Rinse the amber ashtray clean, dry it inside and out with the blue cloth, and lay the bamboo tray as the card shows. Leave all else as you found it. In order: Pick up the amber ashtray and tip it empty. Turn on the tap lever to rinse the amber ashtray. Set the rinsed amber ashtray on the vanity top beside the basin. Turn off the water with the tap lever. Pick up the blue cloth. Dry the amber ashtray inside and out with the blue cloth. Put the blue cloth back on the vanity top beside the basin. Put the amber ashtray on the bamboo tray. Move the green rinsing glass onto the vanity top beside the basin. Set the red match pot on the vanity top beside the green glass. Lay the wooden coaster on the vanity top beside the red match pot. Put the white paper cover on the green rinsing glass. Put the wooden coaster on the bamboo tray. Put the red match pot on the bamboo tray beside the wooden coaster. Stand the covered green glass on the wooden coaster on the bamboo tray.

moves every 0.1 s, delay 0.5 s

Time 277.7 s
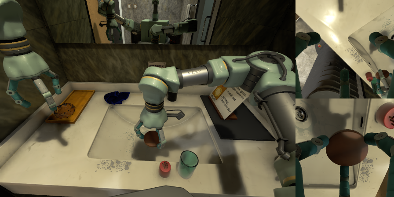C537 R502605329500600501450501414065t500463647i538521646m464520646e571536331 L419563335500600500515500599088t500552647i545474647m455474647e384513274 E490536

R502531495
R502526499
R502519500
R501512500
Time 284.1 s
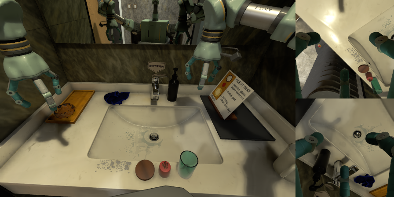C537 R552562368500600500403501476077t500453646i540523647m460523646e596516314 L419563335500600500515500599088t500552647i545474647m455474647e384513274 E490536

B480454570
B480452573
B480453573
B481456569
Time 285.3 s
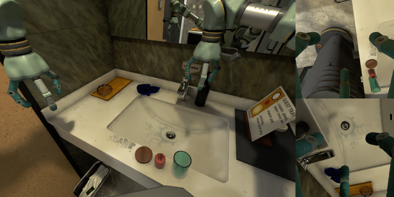C536 R552562368500600500403500476077t500453646i540523647m460523646e595516315 L418562335500600500515500599088t500552647i545474647m455474647e383513275 E490536

hold
hold
hold
hold
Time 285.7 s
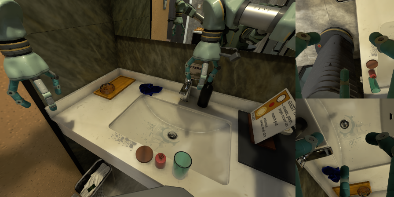C537 R552562368501600500403501476077t500453646i540523647m460523646e596516314 L418563335500600500515500599088t500552647i545474647m455474647e384513274 E490536

hold
hold
hold
E497500
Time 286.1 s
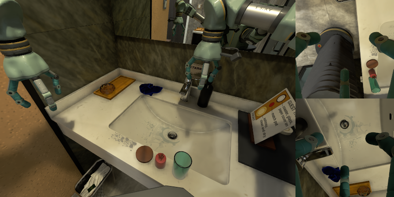C537 R552562368500600501403500476077t500453646i540523647m460523646e596516314 L418563335500600500515500599088t500552647i545474647m455474647e384513274 E490536

E479501
E448503
E414505
E390506
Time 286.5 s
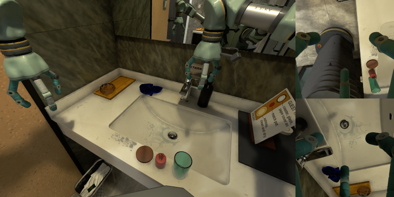C537 R552562368500600500403501476077t500453646i540523647m460523646e596516314 L419563335500600500515500599088t500552647i545474647m455474647e384513274 E490536

E383506
E397505
E428504
hold
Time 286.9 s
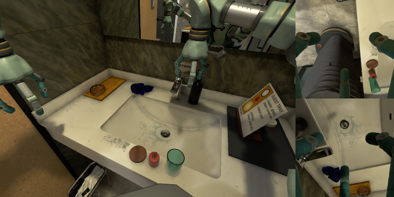C537 R529562374500600500408501460077t500453646i540523647m460523646e581516328 L403563320500600500499500600088t500552647i545474647m455474647e378513254 E481536

hold
hold
hold
hold
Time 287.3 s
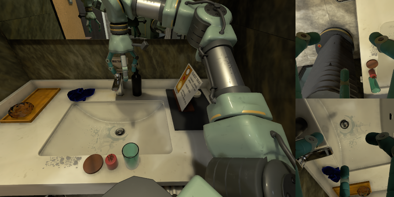C538 R464561373500600501434501425077t500453646i540523647m460523646e532515354 L374562269500600500456500590088t500552647i545474647m455474647e380513200 E455538

hold
R508499504
R517499510500501500500
R533499520500502500500
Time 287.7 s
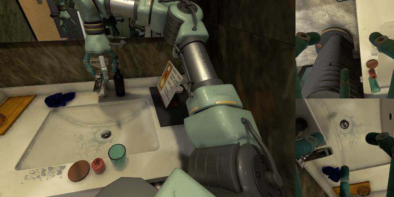C539 R456561370500600501439501421077t500453646i540523647m460523646e525515355 L372562262500600500451500587088t500552647i545474647m455474647e382513193 E452538

R546500528500503500500
R556501535500503500500
R560501538500503500500
R561501538500503500500
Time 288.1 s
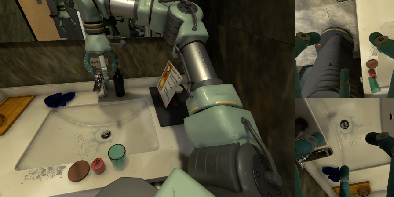C539 R458561372500600501439501421077t500453646i540523647m460523646e526515355 L372562262500600500451500587088t500552647i545474647m455474647e382513193 E452538

R560500538500503500500
R560500538500503500500
R560500538500503500500
R561500537500503500500
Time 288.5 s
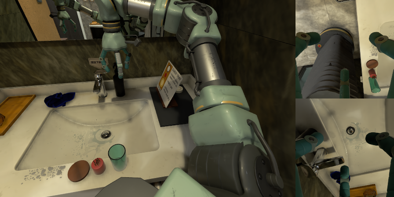C539 R474562382500600500436500423077t500453646i540523647m460523646e538517357 L372562262500600500451500587088t500552647i545474647m455474647e382513193 E452538

R561500537501503499500
R562500535501504499500
R563500534502504499500e516509499
R563500532503504499500e516512500
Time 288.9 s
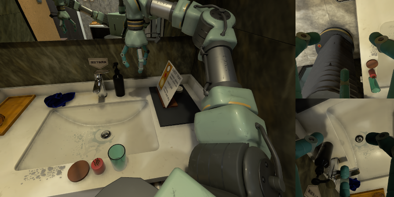C539 R493562395499600500434499425077t500453646i540523647m460523646e550520356 L371562262500600500451500587088t500552647i545474647m455474647e382513193 E452538

R564500531503504499500e513513501
R564500530504504499500
R565500529504504499500
R565500529504505499500
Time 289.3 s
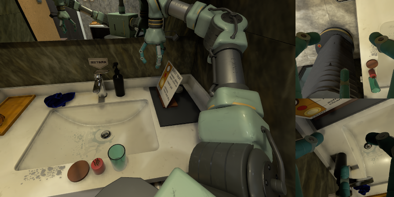C539 R512563408500600501431500428077t500453646i540523647m460523646e558522355 L371562262500600500451500587088t500552647i545474647m455474647e382513193 E452538

R563502528504505499500
R553514524
R541528519501503499500
R525543513499501500500
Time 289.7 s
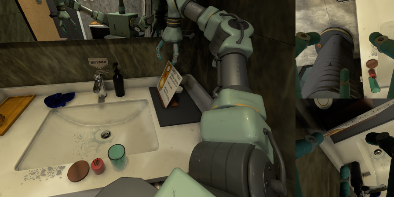C539 R533564418500600504428503431077t500453646i540523647m460523646e563526355 L371562262500600500451500587088t500552647i545474647m455474647e381513193 E452538

R512551508498501500500
R504556504497500500500
R500557502497500500500
R498556501497500501500
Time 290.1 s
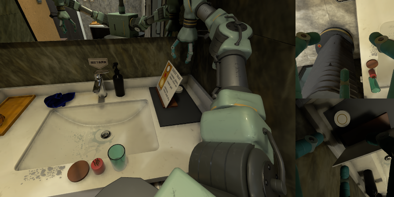C539 R551568428500600507425505434077t500453646i540523647m460523646e561528356 L371562262500600500451500587088t500552647i545474647m455474647e381513193 E452538

R496554502497500501500
R493546502
R490538503
R489526502
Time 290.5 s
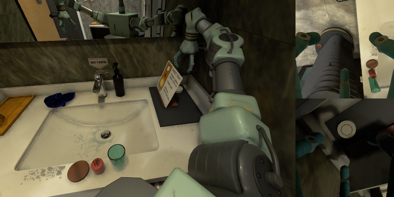C539 R554586430501600503424503435077t500453646i540523647m460523646e562537359 L371562262500600500451500587088t500552647i545474647m455474647e381513192 E452538

R491517501
R495509500
R498503499
hold
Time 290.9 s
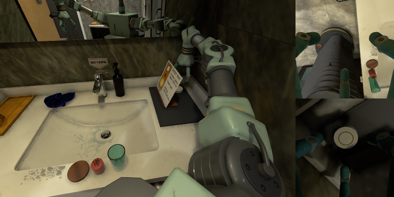C539 R552602431500600500424500435077t500453646i540523647m460523646e559545361 L371562262500600500451500587088t500552647i545474647m455474647e381513192 E452538

hold
hold
hold
hold
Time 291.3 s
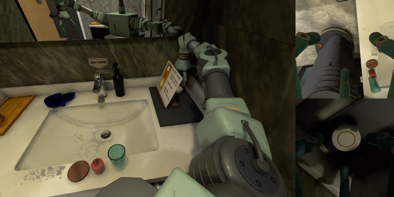C539 R550607432500600500424500435077t500453646i540523647m460523646e557548362 L371562262500600500451500587088t500552647i545474647m455474647e381513192 E452538

R499497497
hold
R500497496
hold
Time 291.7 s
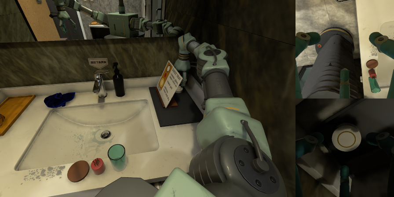C539 R550607432500600500424500435077t500453646i540523647m460523646e557548362 L371562262500600500451500587088t500552647i545474647m455474647e381513192 E452538

hold
hold
hold
R499503498500499500500
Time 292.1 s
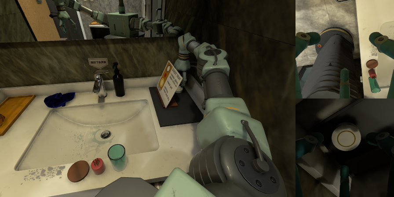C539 R550607432500600501424500435077t500453646i540523647m460523646e558547361 L371562262500600500451500587088t500552647i545474647m455474647e381513192 E452538

R498509497500498500500
R497517497500496500500
R498522497500496500500
R498523497
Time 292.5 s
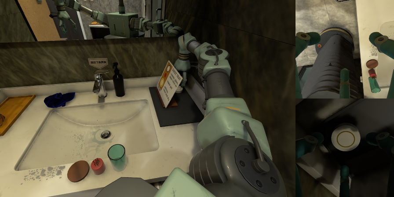C539 R550607432500600501424500435077t500453646i540523647m460523646e558547361 L371562262500600500451500587088t500552647i545474647m455474647e381513192 E452538

R499522497
R499517498500499500500
R500512498
R500506498
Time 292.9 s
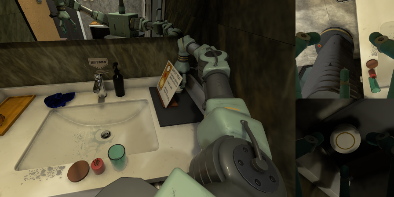C539 R549612432500600500426500432077t500453646i540523647m460523646e558550362 L371562262500600500451500587088t500552647i545474647m455474647e381513193 E452538

hold
hold
Rt500504500i496498500m504498500
Rt500512500i490494500m510494500
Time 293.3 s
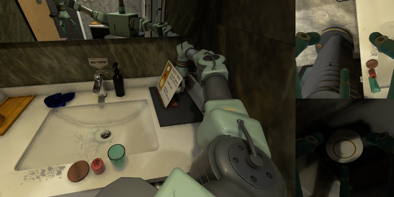C539 R549619432500600500427500431077t500453646i540523647m460523646e558553362 L371562262500600500451500587088t500552647i545474647m455474647e381513192 E452538

Rt500503500i496497500m504498500
Rt500502500m502499500
Rt500502500i498499500m502499500
Rt500507499i493496499m507496499
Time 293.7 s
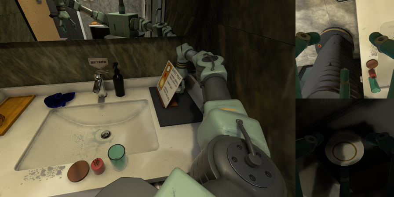C539 R549619432500600500428500431076t500454646i539523647m460523646e558553362 L371562262500600500451500587088t500552647i545474647m455474647e381513192 E452538

hold
hold
hold
hold
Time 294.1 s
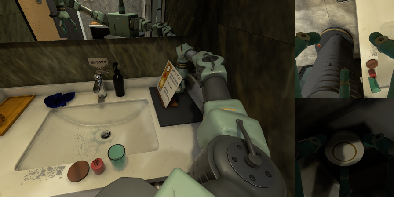C539 R549619432500600500428500431064t500460647i535520647m465520647e558553362 L371562262500600500451500587088t500552647i545474647m455474647e381513192 E452538

R500494498
R500489498
R500481498
R501474497
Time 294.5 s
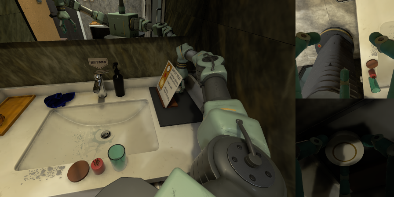C539 R549619432500600500428500431061t500462646i533519647m467519647e558553362 L371562262500600500451500587088t500552647i545474647m455474647e381513192 E452538

R505465496
R510457494
R513449494
R513444493501500500500
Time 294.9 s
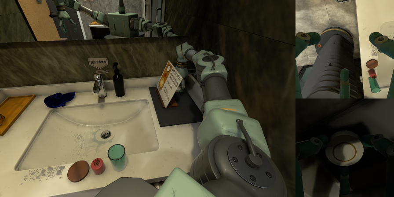C539 R549617432500600500428500431060t500462646i533519647m467519647e558552362 L371562262500600500451500587088t500552647i545474647m455474647e381513192 E452538

R510437493502500499500
R505432492504500499500
R503428492505500499500
R500427492505500499500
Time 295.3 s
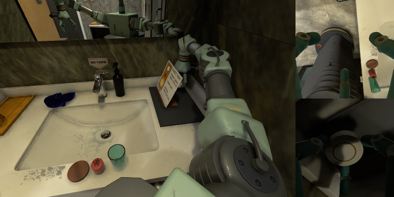C539 R551605431500600500428500431060t500462646i533519647m467519647e560547361 L371562262500600500451500587088t500552647i545474647m455474647e381513192 E452538

R492431489504500499500
R482438485503499499500
R465457478501496500500
R451475472499494500500 L501500498t500499500i499501500m501501500
